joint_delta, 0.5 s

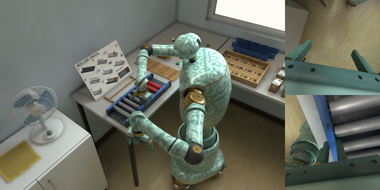R joints 105 5 -101 101 -118 97 7, 405 38 860, -2 -4 -100, 86 -51 0, 19. L joints 127 95 -101 123 -129 127 -121, 362 443 967, 1 -1 -100, -97 25 -1, 110. Torso joints 237. Base. Camera 196 1128 1998, 14 -71 -69, -99 -14 -5

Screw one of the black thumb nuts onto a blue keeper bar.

R505501503501504503498518 B500500500
